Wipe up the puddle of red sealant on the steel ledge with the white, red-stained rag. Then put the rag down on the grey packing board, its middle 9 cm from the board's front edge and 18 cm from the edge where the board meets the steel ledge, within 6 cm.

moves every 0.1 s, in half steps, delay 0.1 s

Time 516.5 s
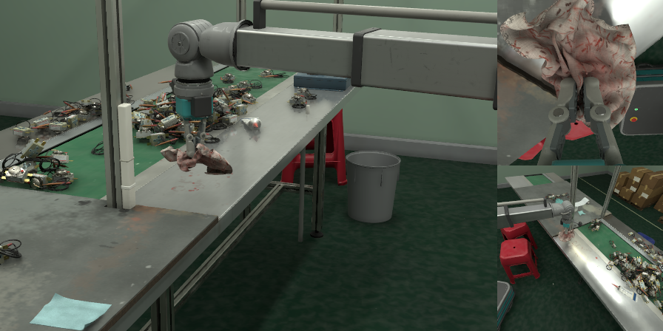C518 R476596553500600500590500543004e498547543

R503498393
R491500394
R478500395
R463500399
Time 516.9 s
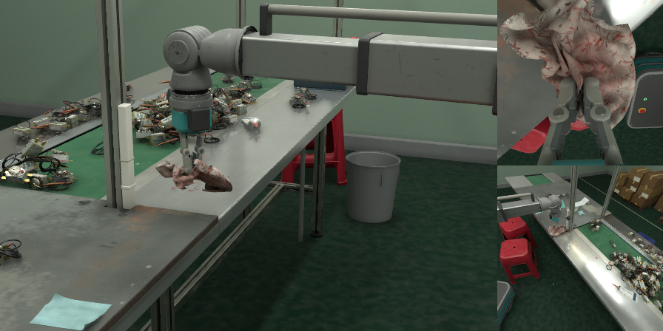C518 R475595527500600500590500544004e498547517

R452500405
R442500411
R436500413
R431500417
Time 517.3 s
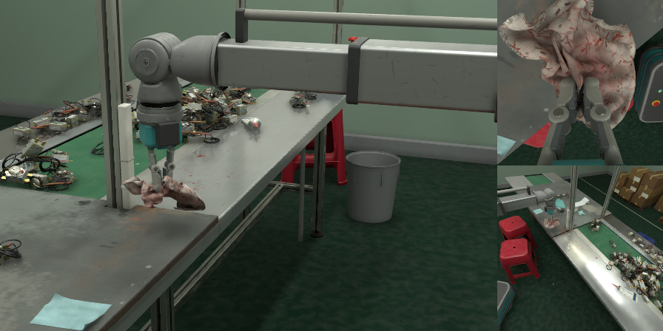C518 R463595506500600500590500543004e487547499

R430500424
R446500444
R467500466
R486498486500500500500
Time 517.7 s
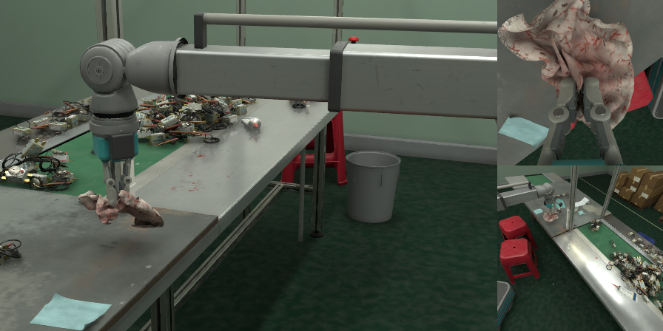C518 R451595494500600500590500544004e477547489

hold
hold
hold
hold
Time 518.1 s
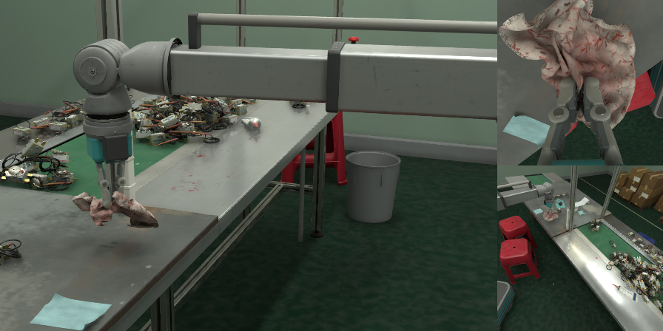C518 R450595493500600500590499543004e475547488

R500504500
R500518500e500518500
R500536500e500534500
R500548500e500544500
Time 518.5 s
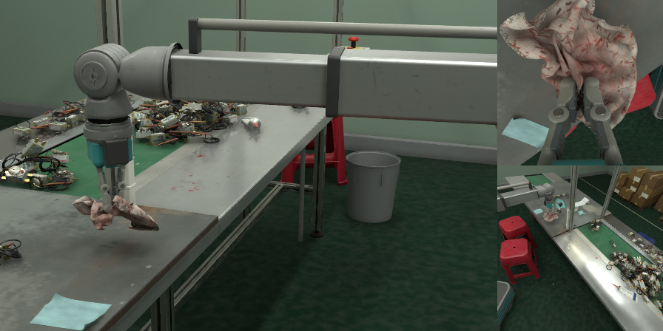C518 R450598493500600500590500544004e475548488

R500554500e500544500
R500554500e500544500
R500550500e500544500
R500538500e500540500
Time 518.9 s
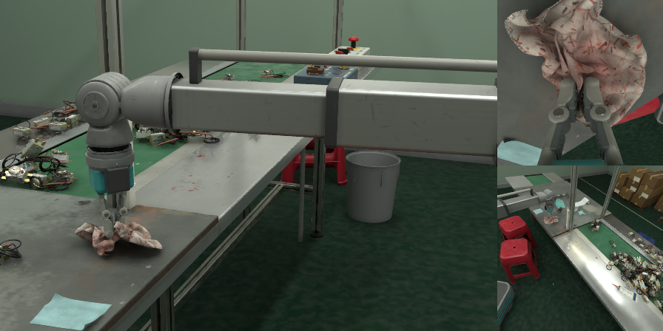C518 R450608493500600500590500544004e475558488

R500520500e500520500
hold
hold
hold
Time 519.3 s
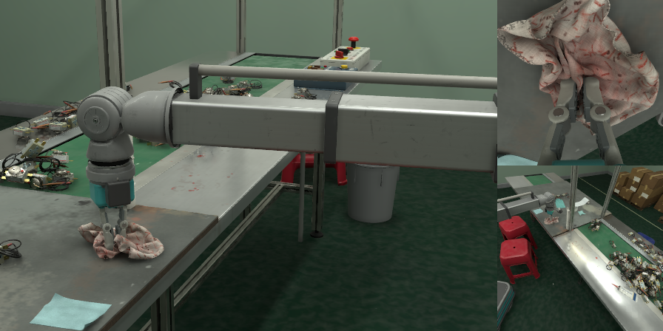C518 R450612493500600500590500544004e475563488

hold
R500500500500500500534
hold
hold
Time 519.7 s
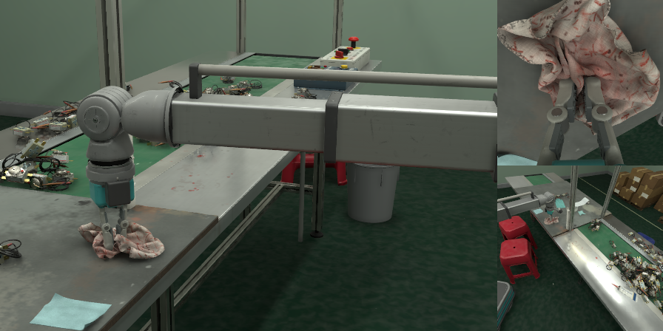C518 R450612493500600500590500544008e475563488

hold
hold
hold
hold
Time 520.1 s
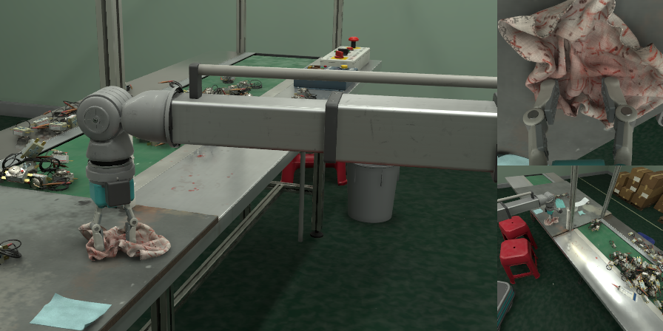C518 R450612493500600500590500544038e475563488

hold
R500498500
R500488500e500490500
R500474500e500474500
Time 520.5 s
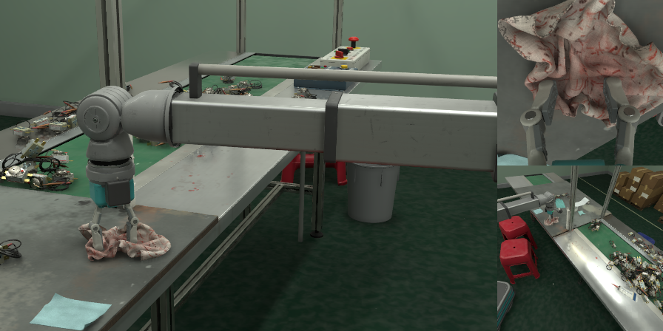C518 R450612493500600500590500544038e475563488

R500458500e500462500
R500446500e500456500
R502440499e500456500
R502442499e500456500
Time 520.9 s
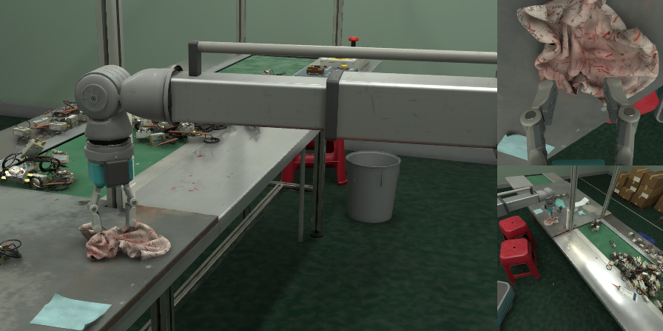C518 R450603493500600500590500544038e475556488

R500444500e500456500
R500442500e500456500
R500444500e500456500
R500450500e500456500
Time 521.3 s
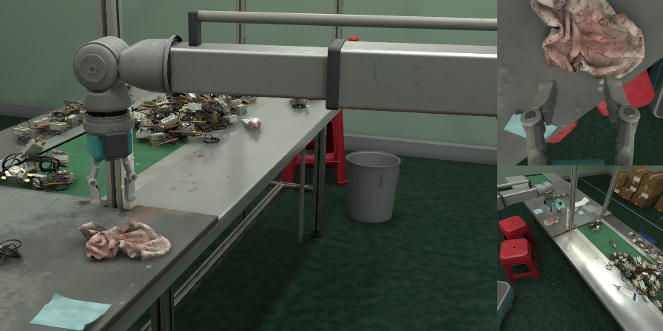C518 R450593493500600500590499544038e475546488

R500462500e500462500
hold
hold
hold
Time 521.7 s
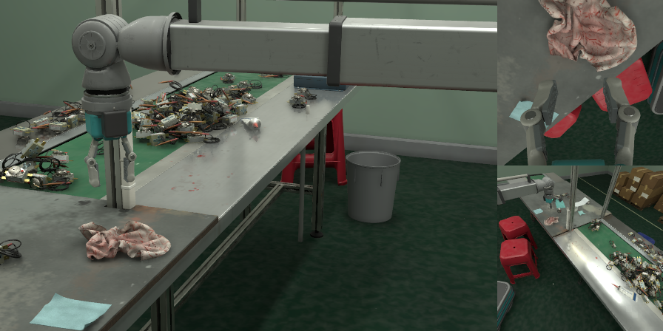C518 R450587493500600500590500544038e475538488

hold
R500498500
hold
hold
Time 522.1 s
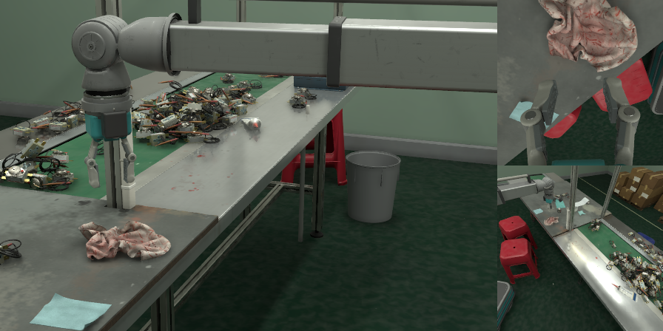C518 R450587493500600500590500544038e475538488

hold
hold
hold
hold
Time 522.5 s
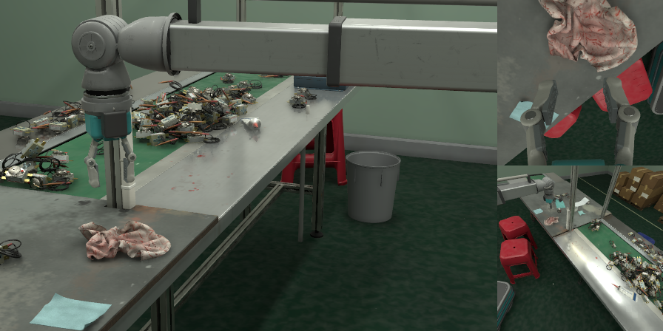C518 R450587493500600500590500544038e475538488

hold
hold
hold
hold
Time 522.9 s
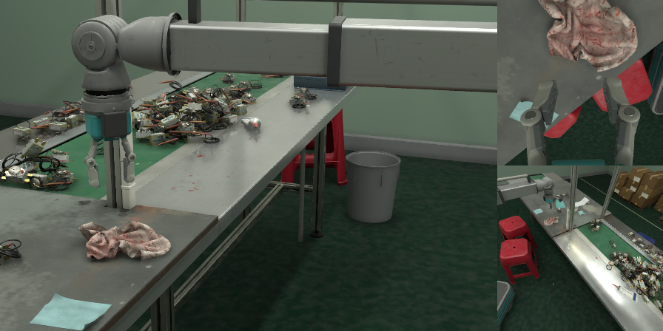C518 R450587493500600500590500544038e475538488

done
